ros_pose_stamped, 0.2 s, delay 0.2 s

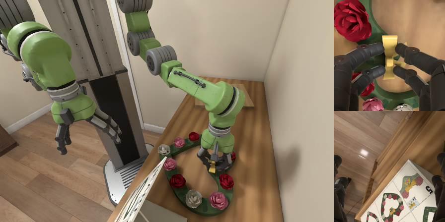R 388 -107 204, 1 1 -100, 31 95 1, 126, tips 18 -74 147, 18 74 147, -18 74 147, -18 -74 147. L 549 222 48, 0 0 -100, -78 -63 0, 13, tips 18 15 145, 18 -14 145, -18 -13 145, -18 14 145. Base. Camera 773 -41 512, -73 34 -58, 48 87 -8
right_pose: {position: {x: 0.3879, y: -0.1067, z: 0.2040}, orientation: {x: 0.157, y: 0.988, z: 0.004, w: 0.005}}
right_gripper: {position: 0.1261}
right_thumb: {thumb_x: 0.0184, thumb_y: -0.0738, thumb_z: 0.1467}
right_index: {index_x: 0.0184, index_y: 0.0737, index_z: 0.1467}
right_middle: {middle_x: -0.0184, middle_y: 0.0737, middle_z: 0.1467}
right_ring: {ring_x: -0.0184, ring_y: -0.0737, ring_z: 0.1467}
left_pose: {position: {x: 0.5492, y: 0.2218, z: 0.0480}, orientation: {x: 0.902, y: -0.432, z: 0.000, w: 0.002}}
left_gripper: {position: 0.0129}
left_thumb: {thumb_x: 0.0184, thumb_y: 0.0146, thumb_z: 0.1454}
left_index: {index_x: 0.0184, index_y: -0.0143, index_z: 0.1453}
left_middle: {middle_x: -0.0184, middle_y: -0.0130, middle_z: 0.1453}
left_ring: {ring_x: -0.0184, ring_y: 0.0137, ring_z: 0.1455}
base: {forward: 0.0000, left: 0.0000, turn_left: 0.000}

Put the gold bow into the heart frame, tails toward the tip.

right_pose: {position: {x: 0.3880, y: -0.1067, z: 0.2039}, orientation: {x: 0.157, y: 0.988, z: 0.004, w: 0.005}}
left_pose: {position: {x: 0.5489, y: 0.2218, z: 0.0475}, orientation: {x: 0.902, y: -0.432, z: 0.000, w: 0.002}}
left_gripper: {position: 0.0168}
left_thumb: {thumb_x: 0.0184, thumb_y: 0.0171, thumb_z: 0.1452}
left_index: {index_x: 0.0184, index_y: -0.0166, index_z: 0.1454}
left_middle: {middle_x: -0.0184, middle_y: -0.0142, middle_z: 0.1454}
left_ring: {ring_x: -0.0184, ring_y: 0.0159, ring_z: 0.1454}
base: {forward: -0.0001, left: 0.0000, turn_left: 0.000}
